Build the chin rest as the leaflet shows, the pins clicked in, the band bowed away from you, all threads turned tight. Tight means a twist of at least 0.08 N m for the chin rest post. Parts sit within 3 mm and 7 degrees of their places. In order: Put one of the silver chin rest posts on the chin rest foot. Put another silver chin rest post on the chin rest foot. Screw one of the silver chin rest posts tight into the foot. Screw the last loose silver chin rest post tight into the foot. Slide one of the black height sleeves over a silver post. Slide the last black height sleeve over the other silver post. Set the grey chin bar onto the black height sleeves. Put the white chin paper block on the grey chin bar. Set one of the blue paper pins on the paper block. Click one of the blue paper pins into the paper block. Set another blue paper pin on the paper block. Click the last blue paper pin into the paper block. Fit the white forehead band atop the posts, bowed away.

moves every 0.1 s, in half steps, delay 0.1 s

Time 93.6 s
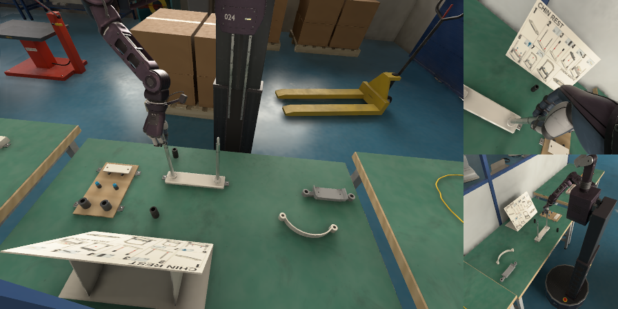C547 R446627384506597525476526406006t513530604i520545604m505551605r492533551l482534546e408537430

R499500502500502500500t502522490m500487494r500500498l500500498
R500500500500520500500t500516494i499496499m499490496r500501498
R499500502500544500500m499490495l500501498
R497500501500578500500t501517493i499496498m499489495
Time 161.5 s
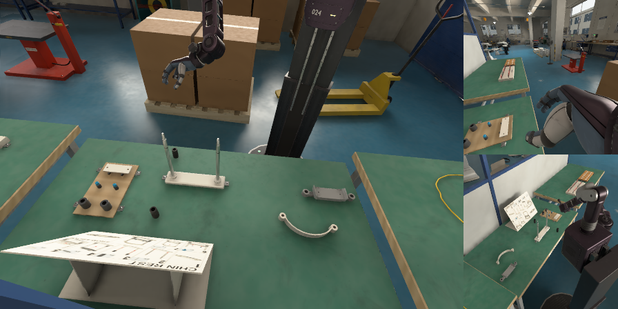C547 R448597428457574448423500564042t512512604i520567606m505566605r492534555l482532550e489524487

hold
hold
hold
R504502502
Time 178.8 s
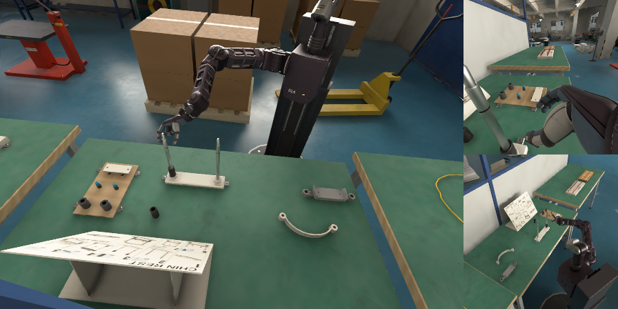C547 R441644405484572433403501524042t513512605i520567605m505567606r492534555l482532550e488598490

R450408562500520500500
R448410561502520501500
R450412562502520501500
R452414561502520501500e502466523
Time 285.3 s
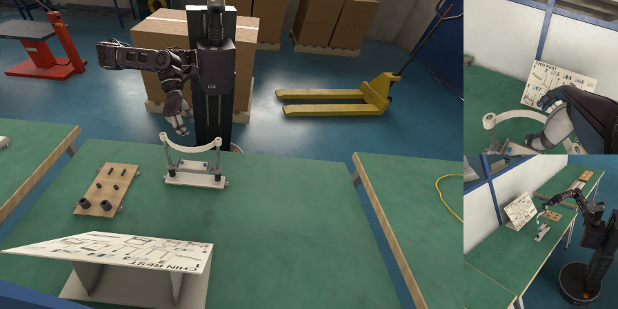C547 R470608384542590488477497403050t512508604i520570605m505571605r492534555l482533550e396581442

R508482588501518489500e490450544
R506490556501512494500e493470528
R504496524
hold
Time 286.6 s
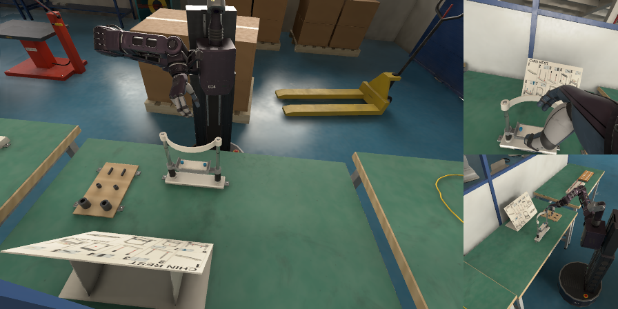C547 R471604400547587482465500406050t512508604i520570605m505571605r492534555l482533550e394572450

done
